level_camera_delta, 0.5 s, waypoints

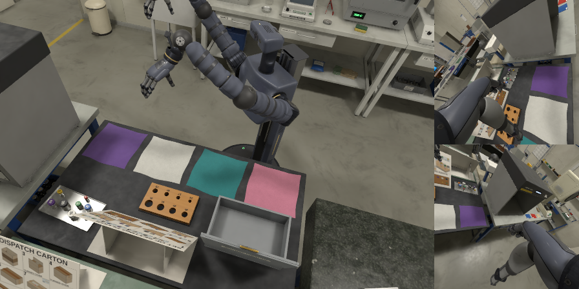R -230 650 1325, 0 100 0, -89 0 -47, 96, tips 15 -12 123, 21 106 124, 4 106 125, -13 107 122, -28 104 102. L -190 738 887, 0 100 0, 89 0 47, 96, tips 15 12 123, 21 -106 124, 4 -106 125, -13 -107 122, -28 -104 102. Base. Camera 2005, 5 77 63, 100 -6 0

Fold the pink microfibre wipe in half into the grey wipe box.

R501500500500500500500 L501499500500500500500 B500500683
